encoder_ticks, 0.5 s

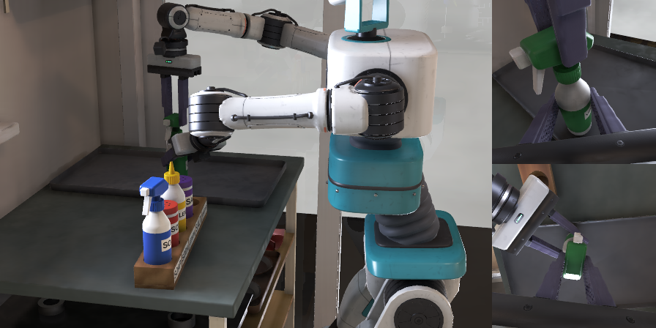R joints 98 40 -85 82 95 -101 -28, 528 -237 199, 0 0 -100, 94 -33 0, 31. L joints 86 -2 -110 84 26 -34 78, 531 -240 94, 53 -66 -53, -78 -63 0, 52. Torso joints 338. Base. Camera 113 1601 701, 12 -94 -31, -99 -13 0
3162,2499,1083,2980,3126,903,1733,31,3025,2024,801,3000,2349,1658,2930,52,338,0,0,2048

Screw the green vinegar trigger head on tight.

3174,2497,1064,2975,3135,907,2428,18,3027,2024,801,3000,2352,1656,2929,40,338,0,0,2048
